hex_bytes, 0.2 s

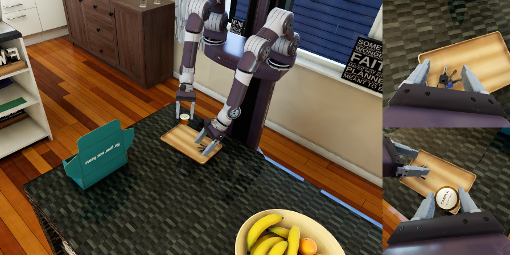R 22 893 1166, -1 81 -59, -100 0 1, 56. L 104 953 1021, -53 82 -22, -39 -1 92, 77. Base. Camera 989, 4 64 77, 100 -6 0

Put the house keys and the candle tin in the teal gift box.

6DA81A5FF8328267B780F7FE8017FB8008008002EE800800800
